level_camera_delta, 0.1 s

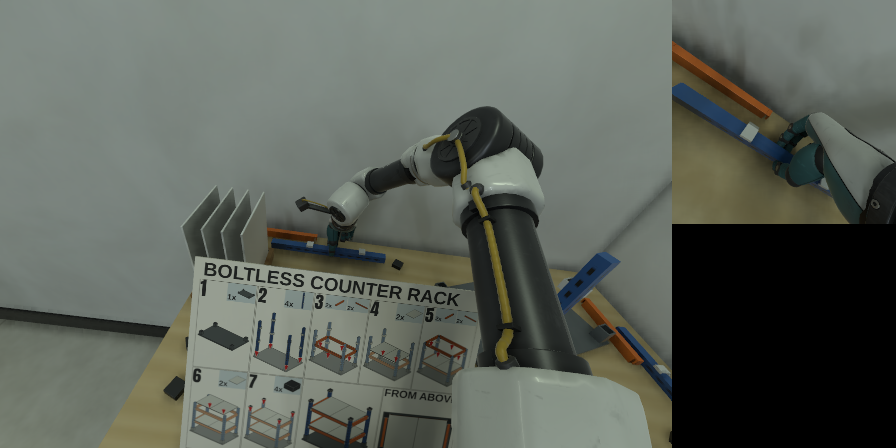R 60 522 579, -1 99 -14, 8 14 99, 15, tips 15 32 124, 23 62 125, 7 62 125, -9 40 59, -20 38 54. Base. Head -42 28. Camera 547, 8 59 80, 99 -13 0

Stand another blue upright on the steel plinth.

R500471500500500500486t502521493i499491497m499490496r500500499l501500500
